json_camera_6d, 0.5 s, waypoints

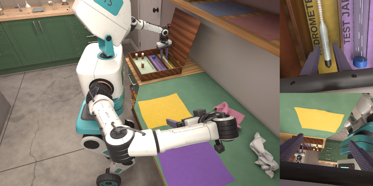R 189 109 734, -21 4 98, -95 20 -22, 128. L 227 -325 1573, 10 73 68, -94 29 -17, 36. Base. Camera 812, -1 -75 -66
{"right": {"position": [0.189, 0.109, 0.734], "rotation": [0.206, 0.979, 0.006, -0.955, 0.202, -0.217], "gripper": 0.128}, "left": {"position": [0.227, -0.325, 1.573], "rotation": [0.319, 0.620, -0.717, -0.942, 0.289, -0.169], "gripper": 0.036}, "base": [0.000, 0.000, 0.000]}

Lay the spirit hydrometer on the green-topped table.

{"right": {"position": [0.189, 0.109, 0.734], "rotation": [0.206, 0.979, 0.007, -0.955, 0.202, -0.217], "gripper": 0.128}, "left": {"position": [0.227, -0.325, 1.573], "rotation": [0.319, 0.621, -0.716, -0.942, 0.289, -0.169], "gripper": 0.030}, "base": [0.000, 0.000, 0.000]}
